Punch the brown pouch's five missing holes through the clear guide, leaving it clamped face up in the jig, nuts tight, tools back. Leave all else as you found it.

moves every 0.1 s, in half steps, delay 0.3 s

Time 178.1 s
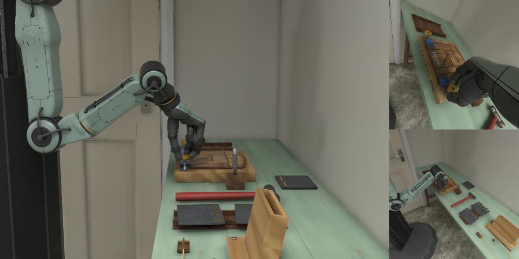C510 R492581601500600499576500565021t519534649i532573650m508574649r487551568e397564588

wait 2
Rt502509498i499496499m499497499
Rt500499500i500499500m500499500
Ri500501500m500501500
hold
Rt501500500i500501500m500501500
Rt500499500i500501500m500502500
Rt500495500i500506500m500506500r500500501
Rt500492499i499512499m500509500r500498505
Rt500495500i499510500r500499506
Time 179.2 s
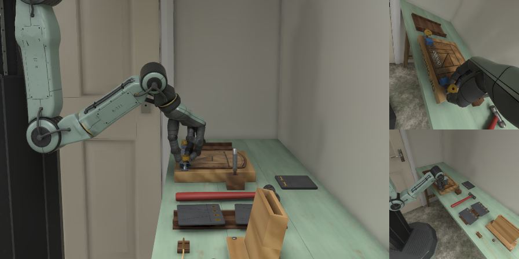C510 R492582601500600499576500565025t519532649i532574650m508576649r487551568e397564588

Rt500499500r500499506
Rr500499506
Rr500499505
R501500514502500500500r500499504
R504500536
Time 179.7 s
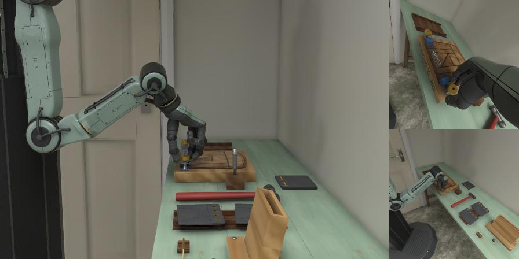C510 R492582601500600499576500565041t519526649i531586650m508585649r487550574e397564588

R513500547502500500500
R529500540
R541500521t501505499
R548500497t498507499
R542498473t495507499
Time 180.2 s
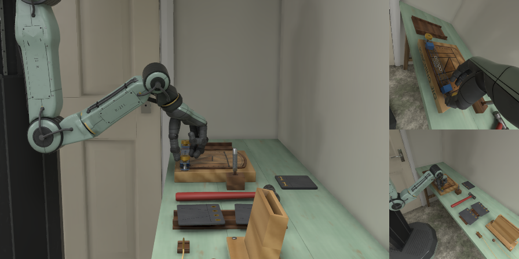C510 R494582608500600500576500565045t520522649i531586650m508585649r487548579e398564588

R523500453t490503499
R495502450t490497500
R469502460t493492501
R455502483t497490501
R453500509t500491501
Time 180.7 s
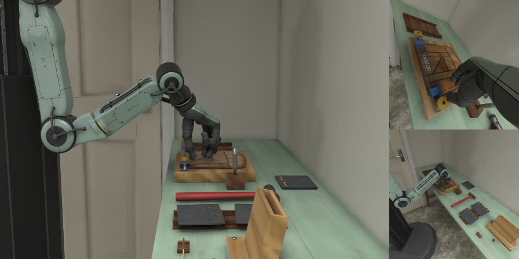C510 R503582604500600501576500565031t520535647i531586650m508585649r487548579e407563587

R466500528t503494501
R487500543t506498501
R513500543t506501501
R534500530t505505500
R546500509t502508500
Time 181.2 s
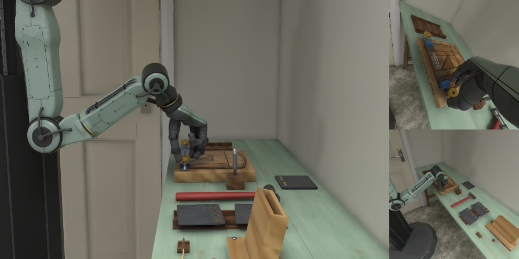C510 R493582605500600501576500565045t515522649i531586650m508585649r487548579e398564588

R547500483t498510499
R533498462t493510499
R513500449t490506499
R485502451t488497500
R460504467t491491501
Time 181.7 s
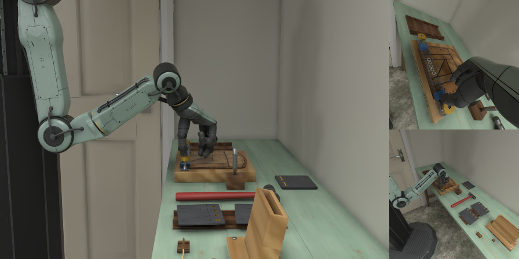C510 R500582609499600501576500565043t532524649i531586650m508585649r487548579e405564588

R450504493t494487502
R455502521t499487502
R473500538t504491501
R499500546t507497501
R524500538t507502500
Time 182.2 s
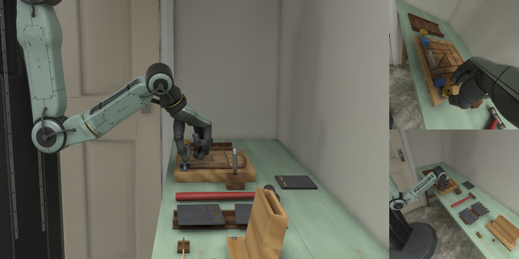C510 R495582601500600501576499565039t511528648i531586650m508585649r487548579e401564587

R543500521t506507500
R546500497t502510499
R542500471t496511499
R525500456t492512499
R504500446t484509499
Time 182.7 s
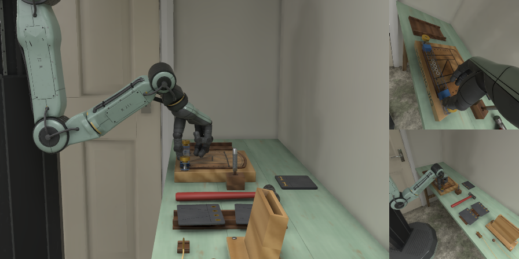C510 R498582610499600501576500565049t526518649i531586650m508585649r487548579e401564588

R479500455t483496501
R456504475t486488502
R448502503t492483503
R456502531t499484503
R483502545t504490502
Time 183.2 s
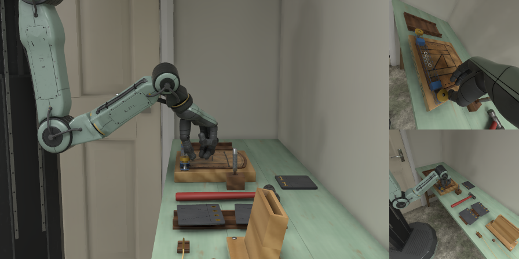C510 R500582601500600501576499565026t517541646i531586650m508585649r487548579e404564587

R513502547t508497501
R536502532t509503500
R549500509t507509500
R549500485t502514499
R539500460t495518499
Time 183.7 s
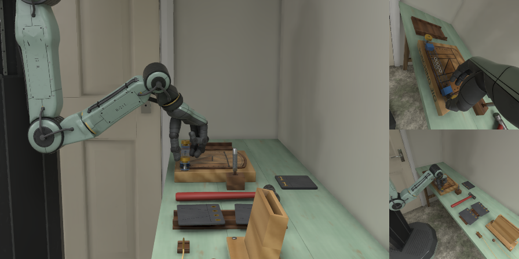C510 R495582609500600500576500565053t516514649i531586650m508585649r487548579e398564588

R520498447t488521498
R498500446t478521498
R477502454t472517498
R462502469t468509499
R465502482t466499500
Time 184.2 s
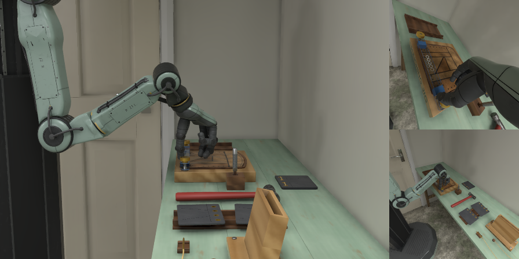C510 R500582605499600501577500564043t545524648i531586650m508585649r487548579e405563587

R485504485t469491501
Rt473492499
Rt487495499
R500500502t507493502
R497496516t514495503
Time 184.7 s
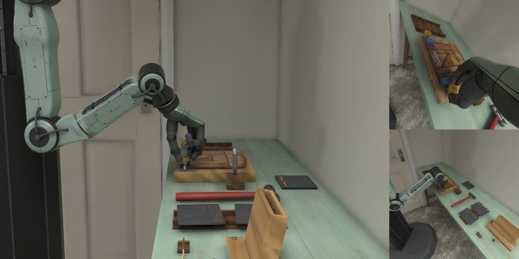C510 R492582600500600501576499565033t511534646i531586650m508585649r487548579e396564588

R499494540498498500500t514497503
R511496551t507499501
R527500542
R539500523t502504500
R544500501t499504500
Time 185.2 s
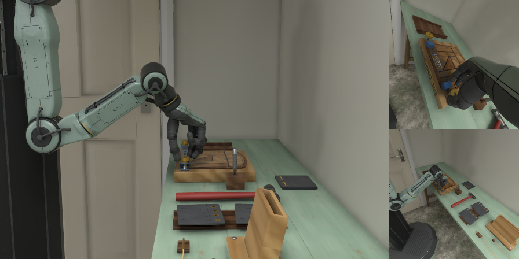C510 R492582606500600500575500566043t518524649i531586650m508585649r487548579e397564588

R537498478t497504499
R525500458t492504499
R507500450
R481502455t489494500
R462502469t490488502
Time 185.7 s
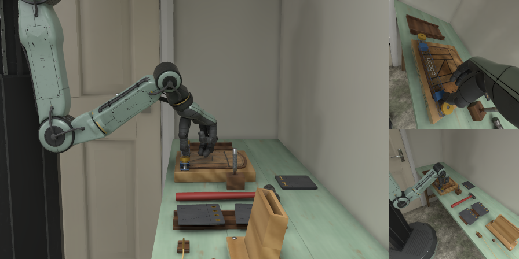C510 R501582609500600500576500566036t530531648i531586650m508585649r487548579e405563588

R451500489t489478504
R451498507t491468506
R460498523t496458508
R476496530t501452508
R494498532t507449507
